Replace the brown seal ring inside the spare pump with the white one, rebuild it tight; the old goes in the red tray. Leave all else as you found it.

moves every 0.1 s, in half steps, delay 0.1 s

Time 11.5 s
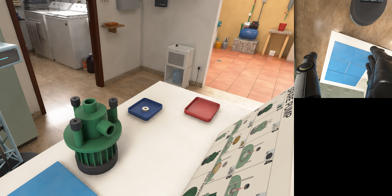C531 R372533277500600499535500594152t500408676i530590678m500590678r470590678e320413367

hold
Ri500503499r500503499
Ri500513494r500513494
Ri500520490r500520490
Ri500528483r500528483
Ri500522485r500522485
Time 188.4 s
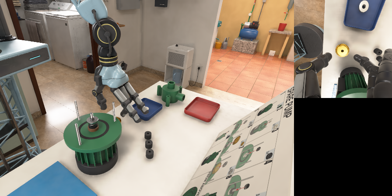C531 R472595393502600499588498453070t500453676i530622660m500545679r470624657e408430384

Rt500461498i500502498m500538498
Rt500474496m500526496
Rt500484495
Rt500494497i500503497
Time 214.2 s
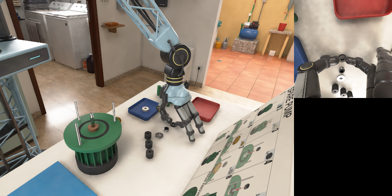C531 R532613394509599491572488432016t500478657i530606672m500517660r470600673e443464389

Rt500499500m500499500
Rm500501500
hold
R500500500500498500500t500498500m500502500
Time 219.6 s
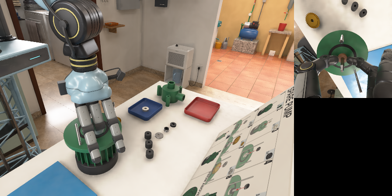C531 R466582350500600500551500414021t500476659i530621661m500520661r470625657e392426371

Ri500497502m500495497r500493506
Rt500503498i500495504m500495498r500491508
R500496500i500495504r500491507
R500488500i500498502r500493505
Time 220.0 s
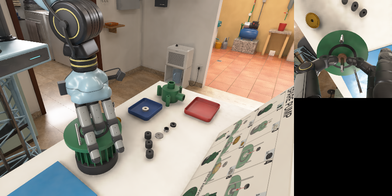C531 R466582350500600500551500414020t500475658i530614666m500519659r470618663e392426371

R500478500i500499501r500495503
R500466500
R500446500
R500426500
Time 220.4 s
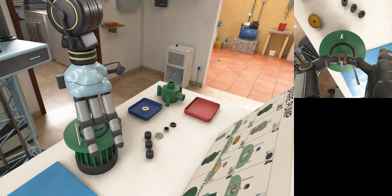C531 R466577350501600500551499414020t500475658i530612668m500519660r470606671e390424373

R498420499
R500430500e465478519
R521448512501502503500
R555468534499506502500
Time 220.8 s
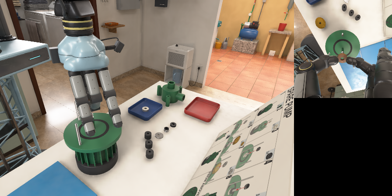C531 R466562351501600499551499414020t500475658i530611668m500519660r470606672e382418379

R584486557498510499500
R593496565498510499500
R593502565498510499500
R594508564498510499500
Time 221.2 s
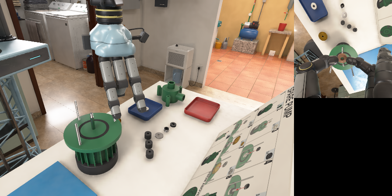C531 R482559362500600499545499411020t500475658i530611668m500519660r470606672e389420381

R594512564498512499500
R594514564497510496500e567534513
R592516563497510496500e567538513
R590520562497510496500
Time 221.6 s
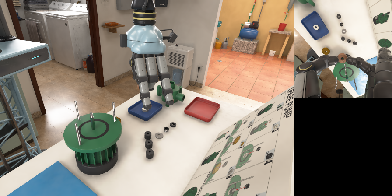C531 R502561375501600497538497408020t500475658i530611668m500519660r470605672e404427384

R592524563497510496500
R591526565498510499500
R590526562498510499500
R590530562497510496500
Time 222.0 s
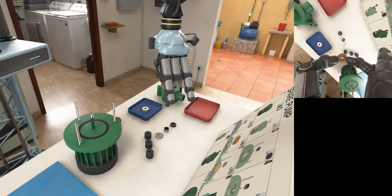C531 R521566389500600496531496405020t500475658i530611668m500519660r470605672e419437389

R588532561497510496500
R588536561496510498500e570566535
R588540558496510498500e570574535
R588544558497510496500
